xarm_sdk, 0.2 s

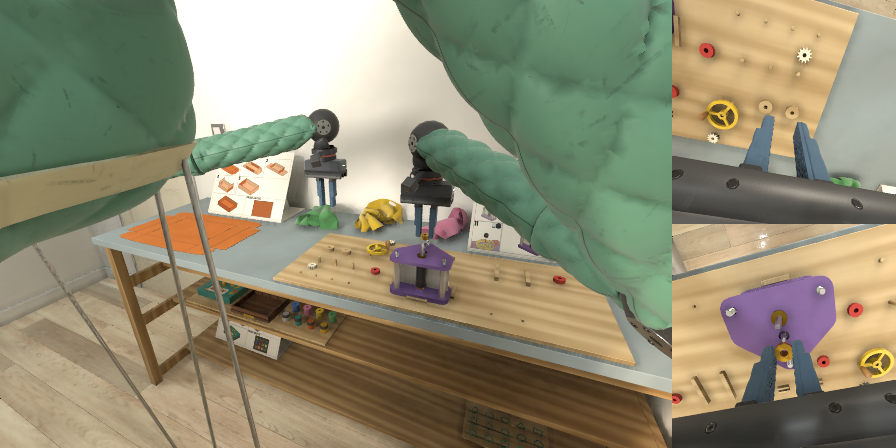R 643 -274 158, 0 0 -100, 4 100 0, 19. L 709 14 190, 0 0 -100, 3 100 0, 23. Base. Camera -77 -389 458, 84 41 -36, 42 -91 -5
right.set_servo_cartesian([643.1, -273.5, 158.3, 180.0, -0.3, 178.0])
right.set_gripper_position(144)
left.set_servo_cartesian([708.7, 14.1, 190.2, 180.0, -0.1, 178.0])
left.set_gripper_position(176)
base.move(0.0, 0.0, 0.0)

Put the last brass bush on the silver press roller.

right.set_servo_cartesian([642.8, -274.2, 141.7, 180.1, -0.2, 178.0])
right.set_gripper_position(3)
left.set_servo_cartesian([708.7, 14.3, 190.1, 180.0, -0.1, 178.0])
base.move(0.0, 0.1, 0.0)
